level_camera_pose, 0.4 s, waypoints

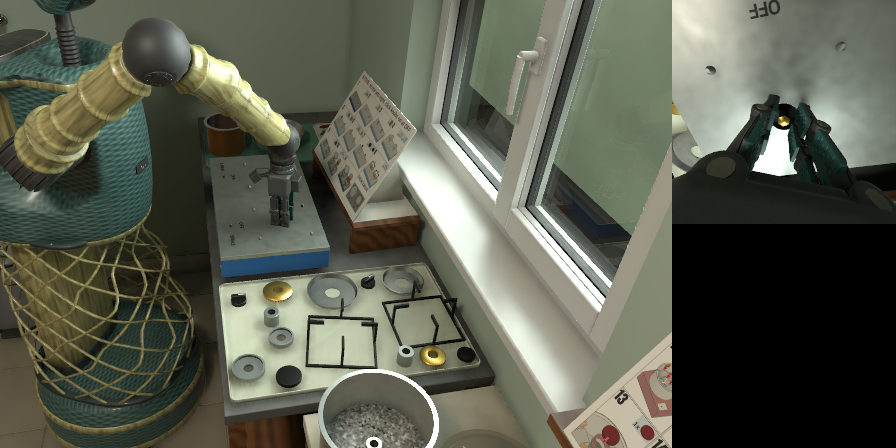R -98 902 1324, 0 100 0, 22 0 97, 24. Base. Camera 1006, 3 57 82, 100 -5 0
R476726581500600500522500597024 B500500500

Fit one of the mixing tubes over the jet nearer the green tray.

R476721581500600500522500597024
